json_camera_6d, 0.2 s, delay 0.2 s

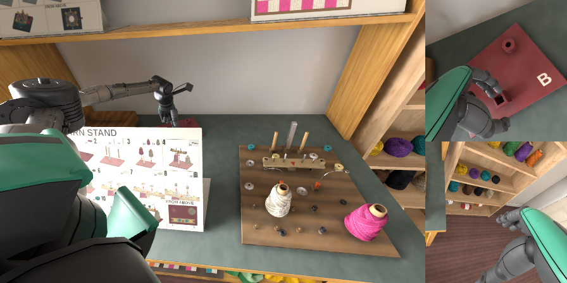R 488 99 -42, 6 76 64, 66 -52 55, 96, tips 15 -12 123, 21 106 124, 4 106 125, -13 107 122, -28 104 102. L -167 -62 776, 17 91 38, 30 32 -90, 42, tips 15 -18 125, 24 -75 125, 6 -75 125, -9 -40 66, -21 -39 60. Base. Head 41 36. Camera 515, -6 -76 -64
{"right": {"position": [0.488, 0.099, -0.042], "rotation": [-0.753, -0.390, 0.530, 0.655, -0.517, 0.551], "gripper": 0.096, "thumb": [0.015, -0.012, 0.123], "index": [0.021, 0.106, 0.124], "middle": [0.004, 0.106, 0.125], "ring": [-0.013, 0.107, 0.122], "little": [-0.028, 0.104, 0.102]}, "left": {"position": [-0.167, -0.062, 0.776], "rotation": [0.938, -0.266, 0.220, 0.302, 0.320, -0.898], "gripper": 0.042, "thumb": [0.015, -0.018, 0.125], "index": [0.024, -0.075, 0.125], "middle": [0.006, -0.075, 0.125], "ring": [-0.009, -0.040, 0.066], "little": [-0.021, -0.039, 0.060]}, "base": [0.000, 0.000, 0.000], "head": [0.717, 0.626]}

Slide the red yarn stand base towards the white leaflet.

{"right": {"position": [0.488, 0.099, -0.042], "rotation": [-0.753, -0.390, 0.530, 0.655, -0.516, 0.551], "gripper": 0.096, "thumb": [0.015, -0.012, 0.123], "index": [0.021, 0.106, 0.124], "middle": [0.004, 0.106, 0.125], "ring": [-0.013, 0.107, 0.122], "little": [-0.028, 0.104, 0.102]}, "left": {"position": [-0.178, -0.064, 0.787], "rotation": [0.938, -0.266, 0.221, 0.303, 0.323, -0.897], "gripper": 0.042, "thumb": [0.015, -0.018, 0.125], "index": [0.024, -0.075, 0.125], "middle": [0.006, -0.075, 0.126], "ring": [-0.009, -0.040, 0.066], "little": [-0.021, -0.039, 0.060]}, "base": [0.000, 0.000, 0.000], "head": [0.715, 0.626]}
